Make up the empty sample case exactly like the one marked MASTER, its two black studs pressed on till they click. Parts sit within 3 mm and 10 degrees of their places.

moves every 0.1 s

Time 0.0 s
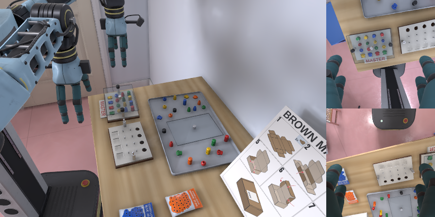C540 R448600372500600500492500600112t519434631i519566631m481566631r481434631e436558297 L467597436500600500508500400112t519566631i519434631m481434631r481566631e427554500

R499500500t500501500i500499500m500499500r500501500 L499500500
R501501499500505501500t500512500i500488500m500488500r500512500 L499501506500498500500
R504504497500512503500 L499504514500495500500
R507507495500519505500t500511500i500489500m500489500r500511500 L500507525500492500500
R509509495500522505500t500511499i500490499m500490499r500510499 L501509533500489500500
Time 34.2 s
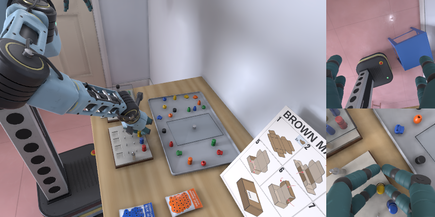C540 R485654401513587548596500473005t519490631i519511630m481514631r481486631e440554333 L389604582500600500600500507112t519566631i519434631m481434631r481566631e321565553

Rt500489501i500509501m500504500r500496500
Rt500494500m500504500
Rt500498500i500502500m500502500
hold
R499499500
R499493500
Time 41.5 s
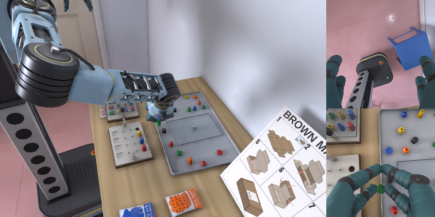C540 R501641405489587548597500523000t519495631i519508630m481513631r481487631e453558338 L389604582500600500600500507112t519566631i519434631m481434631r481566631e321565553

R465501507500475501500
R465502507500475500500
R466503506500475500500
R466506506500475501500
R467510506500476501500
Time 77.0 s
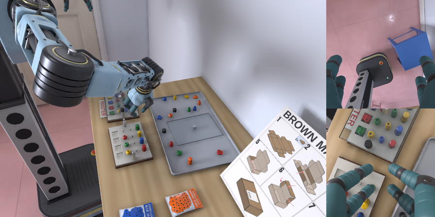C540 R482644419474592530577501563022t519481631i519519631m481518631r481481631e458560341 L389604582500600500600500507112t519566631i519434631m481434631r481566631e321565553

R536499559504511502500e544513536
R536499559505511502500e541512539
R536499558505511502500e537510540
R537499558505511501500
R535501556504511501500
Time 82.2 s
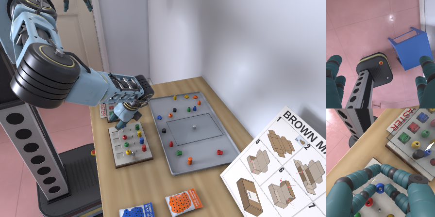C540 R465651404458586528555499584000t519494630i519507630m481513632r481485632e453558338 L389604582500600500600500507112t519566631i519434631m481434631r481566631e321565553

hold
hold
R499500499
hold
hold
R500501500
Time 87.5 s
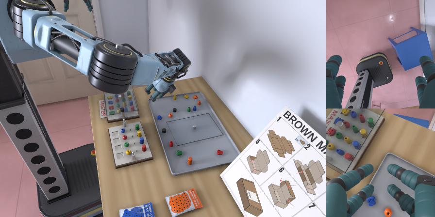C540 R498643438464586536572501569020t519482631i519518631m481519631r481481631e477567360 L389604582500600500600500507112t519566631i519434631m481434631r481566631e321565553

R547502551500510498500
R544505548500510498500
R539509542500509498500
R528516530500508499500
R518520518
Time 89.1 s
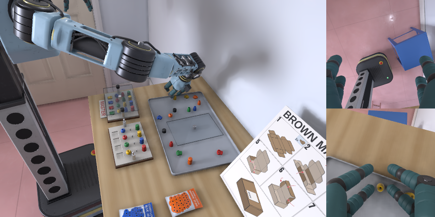C540 R518656460471586541582500557020t519482631i519518631m481518631r481482631e486577386 L389604582500600500600500507112t519566631i519434631m481434631r481566631e321565553

hold
hold
hold
hold
Rt500506499i500496500m500496500r500505500
hold
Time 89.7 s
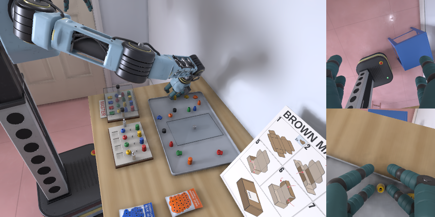C540 R518658460472587541582500557018t519483631i519517631m481517631r481483631e486578386 L389604582500600500600500507112t519566631i519434631m481434631r481566631e321565553

Rt500506500m500495500r500505500
Rt500504500i500496500m500495500r500505500
Rt500504500i500496500m500495500r500505500
Rt500505500m500501500r500500499
Rt500505500i500496500r500500499
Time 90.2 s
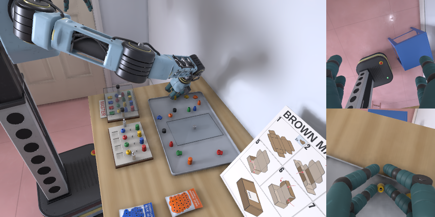C540 R518658460472587541582500557003t519492631i519511631m481514632r481487631e486578386 L389604582500600500600500507112t519566631i519434631m481434631r481566631e321565553

Rt500505500i500496500m500501499
Rt500503500
Ri500496500
R500498500i500495500r500499500
R500492500i500499500r500501500
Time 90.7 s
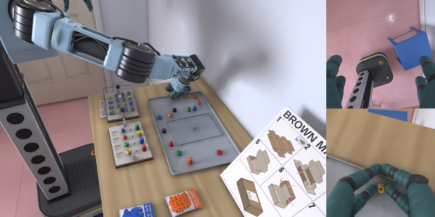C540 R518658460472587541582500557000t519495632i519508632m481514631r481487631e486578386 L389604582500600500600500507112t519566631i519434631m481434631r481566631e321565553

R499484498t500504498i500496497m500495498r500505498e503488496
R495472492500496500500t500505498i500495497e503483489
R490466482499492500500m500495499
R481469468500488500500m500496499r500504499
R474478454500485500500
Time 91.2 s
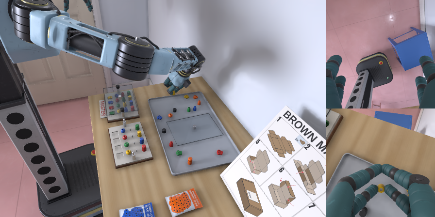C540 R515648455470587539578499563000t519496631i519508631m481513631r481488630e486571380 L389604583500600500600500507112t519566631i519434631m481434631r481566631e321565553

R469487446500484501500
R467493442500483501500t500503499i500496499
R466497441500483501500
R465499440500483501500i500496498
R465500440499483501500
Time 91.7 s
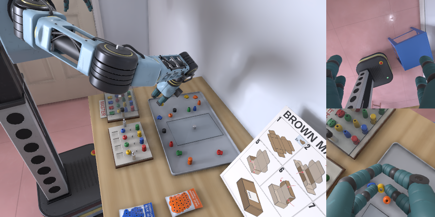C540 R501644430461587530560499580000t519496631i519509631m481513631r481488631e477567361 L389604582500600500600500507112t519566631i519434631m481434631r481566631e321565553

R465500440499483501500
R465500440499483502500t500502498
R466500440499483502500
R466501440499483501500
R467503441500483501500
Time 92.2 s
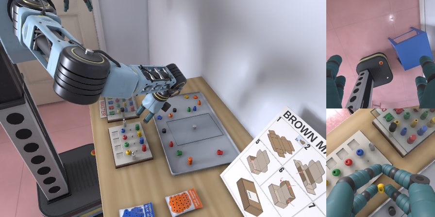C540 R487644405455587520539499592000t519496630i519508631m481513631r481488631e465563346 L389604582500600500600500507112t519566631i519434631m481434631r481566631e321565553

R469506446500484501500
R472510453500486501500
R480516465499489501500
R487519477499492501500
R493515488
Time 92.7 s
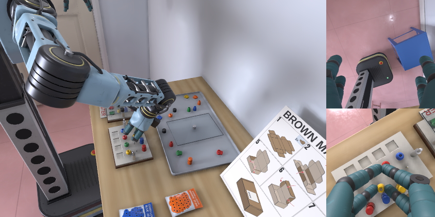C540 R477650389451587512523500597000t519496630i519508630m481513631r481488631e457560340 L389604582500600500600500507112t519566631i519434631m481434631r481566631e321565553

R497508495500497500500t500502499i500497499
hold
hold
hold
hold
R499502500
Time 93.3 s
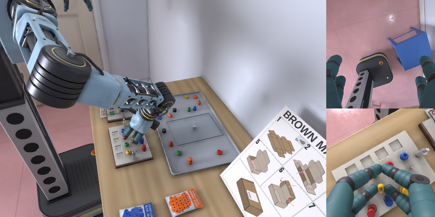C540 R477651388451587511522500598000t519495630i519508631m481513631r481488631e457560340 L389604582500600500600500507112t519566631i519434631m481434631r481566631e321565553

R499504500499500500500
R499506499
R500507499
R500509499
R500509500
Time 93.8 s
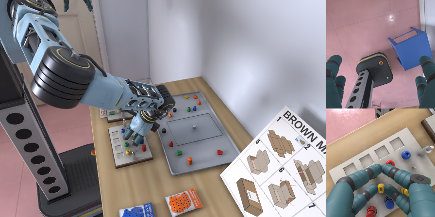C540 R477654388451587510522501598000t519495630i519508631m481513631r481488631e458561341 L389604582500600500600500507112t519566631i519434631m481434631r481566631e321565553

hold
R499503500
hold
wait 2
Rt500501500i500498499m500497499r500503499
Rt500495501i500503500m500499500r500500499
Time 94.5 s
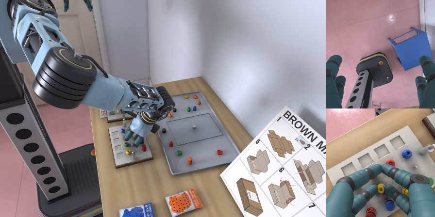C540 R477655388451587510522501598000t519495631i519509631m481513631r481488631e459561342 L389604582500600500600500507112t519566631i519434631m481434631r481566631e321565553

Rt500489500i500508500m500502500r500496500
Rt500488500i500509500m500503500r500495500
Rm500504501r500496501
Rm500502500
R499496500
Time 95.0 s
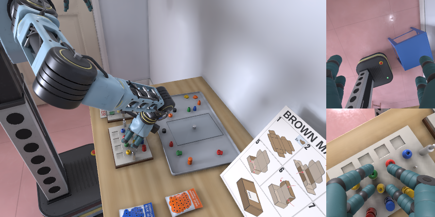C540 R477656388451587510522501598019t519483631i519517631m481516631r481483631e459561342 L389604582500600500600500507112t519566631i519434631m481434631r481566631e321565553

R499489500i500500501
R503480499500498500500t500501500
R509470499500496500500i500499500
R522468499500492500500i500499500
R538474500500489500500
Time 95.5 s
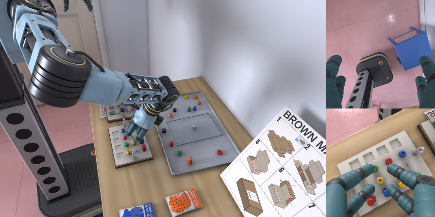C540 R481646388451587507516500599018t519483631i519517631m481516631r481483631e457560341 L389604582500600500600500507112t519566631i519434631m481434631r481566631e321565553

R552484501500488500500
R560493501500487500500e538511530
R559501501500487500500
R554506501500488500500
R542512501500490499500
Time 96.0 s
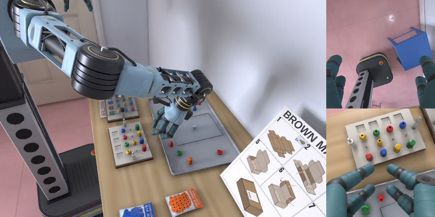C540 R505645388449586499498500600017t519483631i519517631m481516631r481483631e471564352 L389604582500600500600500507112t519566631i519434631m481434631r481566631e321565553

R528519500499492499500
R515519499499494499500
R506513499
hold
R500502500
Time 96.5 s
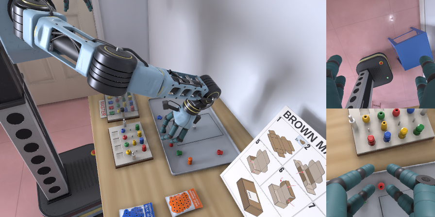C540 R510650388450586496492500600017t519483631i519517631m481516631r481483631e477568360 L389604582500600500600500507112t519566631i519434631m481434631r481566631e321565553

R499501500500500499500
hold
R499501500t500499500i500501500m500502500r500499500
R500508500
R500517500501500499500
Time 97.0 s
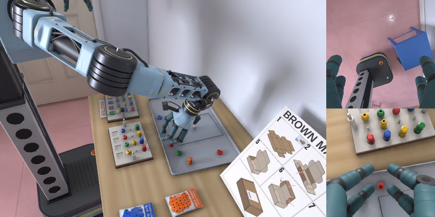C540 R510651388450587496492500600019t519483631i519517631m481518631r481482631e477568360 L389604582500600500600500507112t519566631i519434631m481434631r481566631e321565553

R500521500
R499519499
R499512500
hold
hold
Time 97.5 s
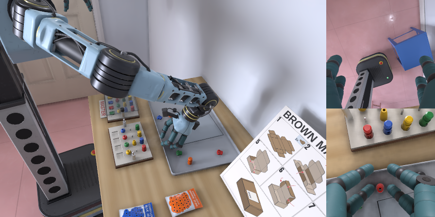C540 R510658388451587496492500600019t519482631i519518631m481518631r481482631e478571362 L389604582500600500600500507112t519566631i519434631m481434631r481566631e321565553

R499500499
R499500499
hold
Rt500505500i500495500m500496500r500506500
hold
Ri500495500m500496500r500506500
Rt500505500i500495500m500496500r500506500
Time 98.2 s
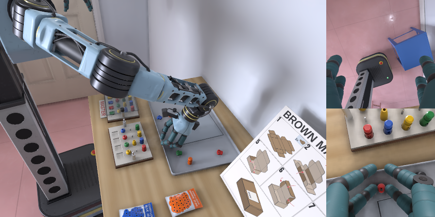C540 R510658388451587496492500600010t519487631i519513631m481515631r481488632e478571362 L389604582500600500600500507112t519566631i519434631m481434631r481566631e321565553

Ri500495500m500496500r500506500
Rt500505500i500495500m500501500r500501499
Rt500505500i500495500m500501500
Rt500505500i500495500r500500499
R499496500t500501499i500497498m500495498r500506498
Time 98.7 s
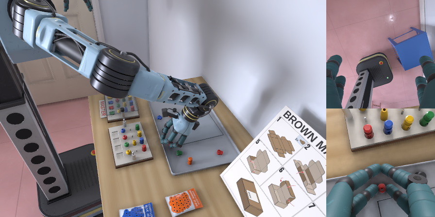C540 R510658388451587496492500600000t519494631i519507632m481516631r481489631e478571362 L389604582500600500600500507112t519566631i519434631m481434631r481566631e321565553

R499490500t500503498i500493496m500490497r500511497
R497480501500498500500t500501498i500496497m500494498r500507498
R492470502500495500500t500501499r500506498
R481467507500492500500
R466472512500489501500i500497499
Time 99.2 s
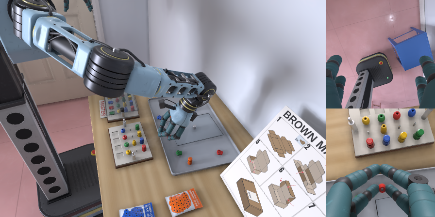C540 R507648389452587493486500599000t519493630i519506630m481515631r481490631e475567358 L389604582500600500600500507112t519566631i519434631m481434631r481566631e321565553

R453481518500487501500
R446489521500486501500
R443495522500486501500e491494489
R442499522500486501500e494496493
R445503521500486501500
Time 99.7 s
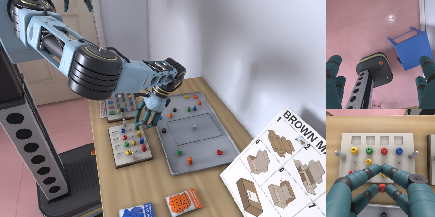C540 R485645398454587483466501594000t519493630i519506630m481515631r481490631e470564351 L389604582500600500600500507112t519566631i519434631m481434631r481566631e321565553

R450507519501487501500
R460512515501489501500
R473518510501492501500
R485518505500495501500
R493512502
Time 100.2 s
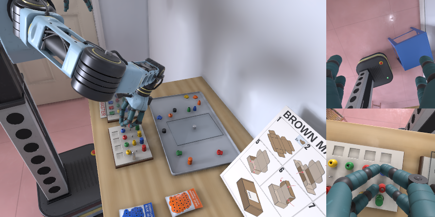C540 R472651403456587477454500589000t519493630i519506630m481515631r481490631e471566353 L389604582500600500600500507112t519566631i519434631m481434631r481566631e321565553

hold
hold
hold
hold
R500501498
R501503498501500500500
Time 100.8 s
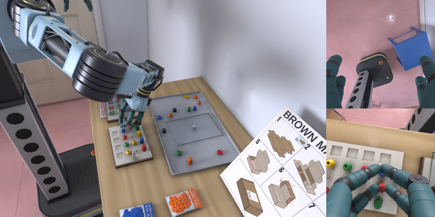C540 R472651403456587477454500589000t519493630i519506630m481515631r481490631e472567353 L389604582500600500600500507112t519566631i519434631m481434631r481566631e321565553

R500505498
R500507498
R499509499
R499509499
hold
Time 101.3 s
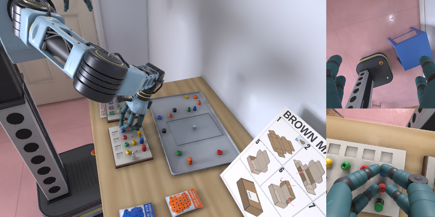C540 R472654403456587478454499589000t519493630i519506630m481515631r481490631e472568354 L389604582500600500600500507112t519566631i519434631m481434631r481566631e321565553

R500503499
hold
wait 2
Rt500501500i500498499r500505498
Rt500497500i500503500m500498499r500500499
Rt500492501i500508501m500501500r500495500
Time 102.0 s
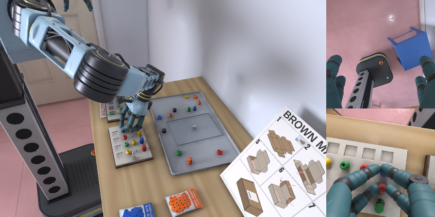C540 R472655403456587478454499589000t519491630i519508630m481515631r481489631e472568354 L389604582500600500600500507112t519566631i519434631m481434631r481566631e321565553

Rt500491501i500510501m500502500r500494500
Rr500494500
Rt500497500r500497500
hold
hold
R499496500
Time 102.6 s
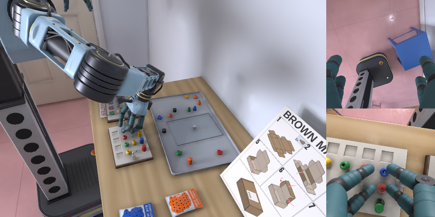C540 R472655403456587478454499589017t519483631i519517631m481516631r481484631e472568354 L389604582500600500600500507112t519566631i519434631m481434631r481566631e321565553

R499490500
R503480502500503500500
R510471506501508499500
R521469512501514498500
R535476521501518497500
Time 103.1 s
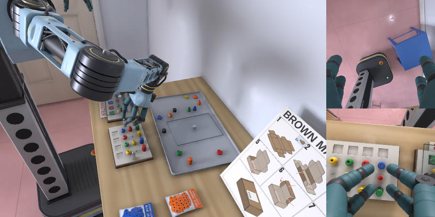C540 R477646406456588483463499593018t519483631i519517631m481516631r481484631e471566352 L389604582500600500600500507112t519566631i519434631m481434631r481566631e321565553

R545485527501521497500e516499518
R551492531501522496500e520500524
R554496532501523495500
R554498532501523495500
R554499532501523495500
